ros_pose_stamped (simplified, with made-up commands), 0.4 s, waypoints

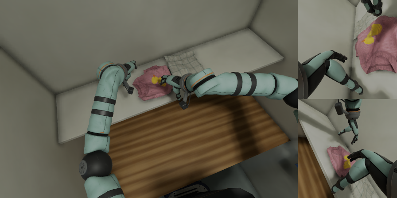R 541 6 445, 16 7 -98, 88 43 18, 81, tips 13 -10 103, 18 90 104, 4 89 105. L 683 149 444, 31 11 -95, -69 71 -14, 81, tips 13 11 103, 18 -89 104, 4 -90 105. Base. Camera 190 138 1003, 52 -6 -85, -28 -95 -11
right_pose: {position: {x: 0.5406, y: 0.0062, z: 0.4447}, orientation: {x: 0.527, y: 0.846, z: 0.073, w: 0.049}}
right_gripper: {position: 0.0806}
right_thumb: {thumb_x: 0.0131, thumb_y: -0.0105, thumb_z: 0.1033}
right_index: {index_x: 0.0181, index_y: 0.0897, index_z: 0.1039}
right_middle: {middle_x: 0.0036, middle_y: 0.0893, middle_z: 0.1053}
left_pose: {position: {x: 0.6830, y: 0.1488, z: 0.4440}, orientation: {x: -0.382, y: 0.909, z: -0.009, w: 0.164}}
left_gripper: {position: 0.0806}
left_thumb: {thumb_x: 0.0128, thumb_y: 0.0106, thumb_z: 0.1032}
left_index: {index_x: 0.0176, index_y: -0.0891, index_z: 0.1042}
left_middle: {middle_x: 0.0037, middle_y: -0.0895, middle_z: 0.1055}
base: {forward: 0.0000, left: 0.0000, turn_left: 0.000}

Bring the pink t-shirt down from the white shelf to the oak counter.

right_pose: {position: {x: 0.5419, y: 0.0063, z: 0.4442}, orientation: {x: 0.527, y: 0.846, z: 0.074, w: 0.044}}
right_thumb: {thumb_x: 0.0130, thumb_y: -0.0103, thumb_z: 0.1034}
right_index: {index_x: 0.0181, index_y: 0.0866, index_z: 0.1049}
right_middle: {middle_x: 0.0036, middle_y: 0.0883, middle_z: 0.1053}
left_pose: {position: {x: 0.6841, y: 0.1444, z: 0.4438}, orientation: {x: -0.378, y: 0.911, z: -0.008, w: 0.165}}
left_thumb: {thumb_x: 0.0128, thumb_y: 0.0096, thumb_z: 0.1042}
left_index: {index_x: 0.0176, index_y: -0.0881, index_z: 0.1052}
left_middle: {middle_x: 0.0037, middle_y: -0.0885, middle_z: 0.1054}
base: {forward: -0.0001, left: 0.0006, turn_left: 0.000}
